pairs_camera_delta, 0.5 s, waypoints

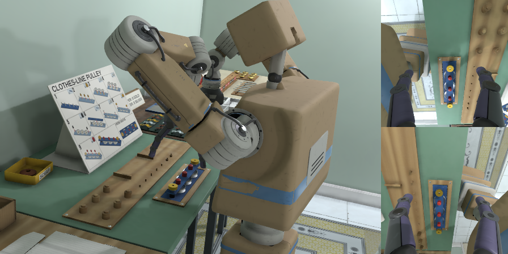R 52 11 1511, -10 94 31, 95 19 -27, 126, tips 0 -74 146, 0 74 147. L -36 85 1246, -9 94 32, -95 -18 26, 126, tips 0 75 146, 0 -74 147. Base. Camera 635, 9 -94 -32

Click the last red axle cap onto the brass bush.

R: position x=+5 y=-7 z=+8 rotation rx=+0.3 ry=+0.1 rz=-0.4 thumb thumb_x=+0 thumb_y=+0 thumb_z=+0 index index_x=+0 index_y=+0 index_z=+0 | L: position x=+0 y=+0 z=+0 thumb thumb_x=+0 thumb_y=-1 thumb_z=+0 index index_x=+0 index_y=+0 index_z=+0 | base forward=+0 left=+0 turn_left=+0.0
